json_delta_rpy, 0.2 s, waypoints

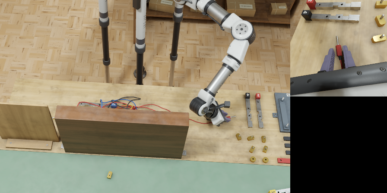R 717 -228 20, 37 60 -71, 86 -51 1, 23. Base. Camera 1041 -1205 1596, -36 43 -83, 74 67 3

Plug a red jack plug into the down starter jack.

{"arm": {"position": {"x": -0.2, "y": -0.7, "z": -5.8}, "rotation": {"roll": 0.0, "pitch": 0.0, "yaw": -0.1}}}
